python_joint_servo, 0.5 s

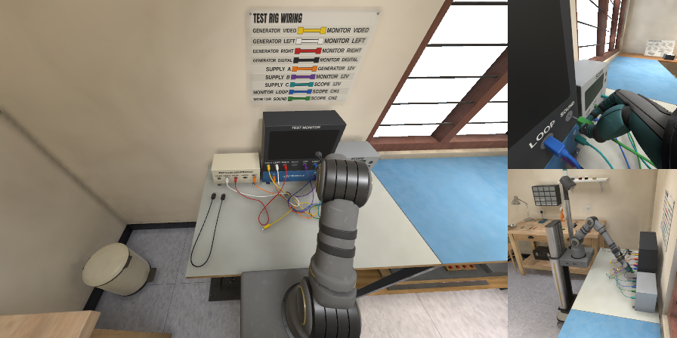R joints 7 33 -15 104 69 -16 11, 586 -234 135, 68 4 -74, 6 -100 0, 2, tips 15 30 104, 13 49 105, 6 38 53. Torso joints 563. Base. Head -3 45. Camera 21 154 718, 71 -4 -71, -5 -100 0
arm.servo_j([0.122, 0.582, -0.262, 1.816, 1.197, -0.275, 0.190])
arm.gripper.move(0.002)
arm.move_thumb(0.015, 0.030, 0.104)
arm.move_index(0.013, 0.049, 0.105)
arm.move_middle(0.006, 0.038, 0.053)
torso.move(0.563)
base.move(0.000, 0.000, 0.000)
head.move(-0.053, 0.784)

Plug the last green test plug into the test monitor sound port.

arm.servo_j([0.109, 0.615, -0.279, 1.764, 1.241, -0.245, 0.141])
arm.gripper.move(0.000)
arm.move_thumb(0.016, 0.038, 0.101)
arm.move_index(0.014, 0.041, 0.102)
head.move(-0.055, 0.784)
